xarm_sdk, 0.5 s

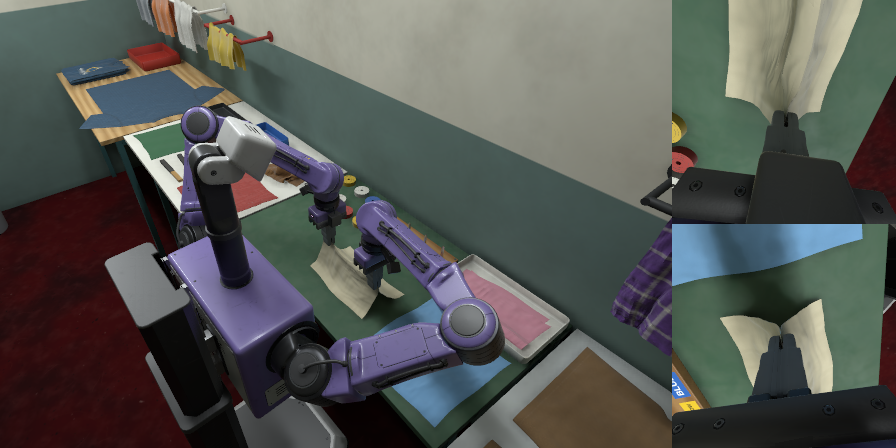R 365 -83 89, 0 0 -100, -100 8 0, 2. L 381 124 89, 0 0 -100, -100 8 0, 2. Base. Camera -153 -616 887, 47 62 -63, 78 -62 -3
right.set_servo_cartesian([365.1, -83.2, 89.5, -180.0, 0.1, -94.8])
right.set_gripper_position(19)
left.set_servo_cartesian([380.5, 124.0, 88.9, -179.9, 0.0, -94.8])
left.set_gripper_position(18)
base.move(0.0, 0.0, 0.0)

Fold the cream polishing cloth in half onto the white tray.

right.set_servo_cartesian([364.5, -83.8, 148.9, -179.9, 0.1, -94.7])
right.set_gripper_position(16)
left.set_servo_cartesian([380.7, 123.9, 147.6, -179.9, 0.1, -94.8])
left.set_gripper_position(11)
